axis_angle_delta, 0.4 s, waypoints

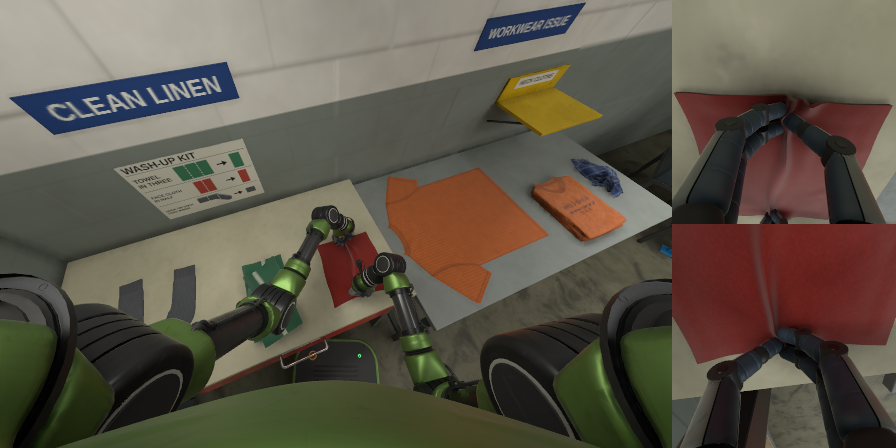R 342 -95 879, 0 0 -100, 30 -95 0, 0, tips 0 -11 144, 12 2 146, -12 1 146. L 562 -26 879, 0 0 -100, 30 -95 0, 0, tips 0 8 145, 12 -6 146, -12 -6 146. Base. Camera 102 0 1746, 54 0 -84, 1 -100 0

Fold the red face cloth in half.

right position: 0.3 -1.0 2.1; rotation: -0.37 0.42 0.83 0.5; thumb: 0.0 2.1 -1.1; index: 0.0 -1.7 -0.9; middle: 0.0 -1.7 -1.0
left position: 0.0 -0.2 2.1; rotation: -0.46 0.88 -0.13 0.2; thumb: 0.0 -2.3 -1.3; index: 0.0 1.7 -0.9; middle: 0.0 1.7 -0.9
base: 0.0 0.0 0.0
